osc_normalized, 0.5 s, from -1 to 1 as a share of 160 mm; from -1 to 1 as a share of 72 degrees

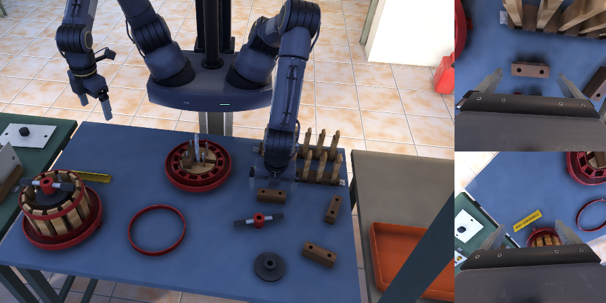R 393 -311 248, -1 0 -100, 57 82 0, 100. L 516 223 67, -17 2 -99, 8 100 0, 110. Base. Camera 1242 119 931, -71 -3 -70, -5 100 0

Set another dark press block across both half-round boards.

[-0.003, 0.006, -0.002, 0.000, 0.000, 0.000, -0.83, -0.005, 0.003, -0.123, 0.000, 0.000, 0.000, -1.00, 0.000, 0.000, 0.000]
